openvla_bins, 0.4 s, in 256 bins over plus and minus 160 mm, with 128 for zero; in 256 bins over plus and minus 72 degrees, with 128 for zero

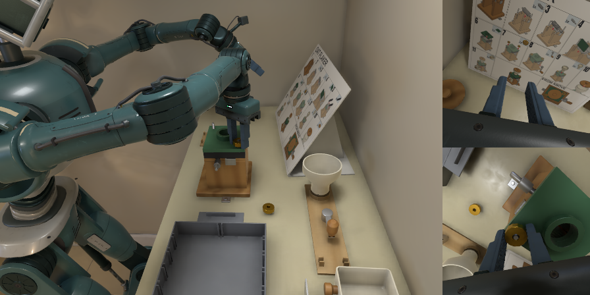R 46 -16 897, 8 86 51, -69 -32 65, 30. L 117 -247 1101, 76 49 44, 17 50 -85, 29. Base. Camera 618, -8 -85 -52

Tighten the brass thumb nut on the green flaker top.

128 128 128 130 153 143 0 128 128 128 128 128 128 67 128 128 128
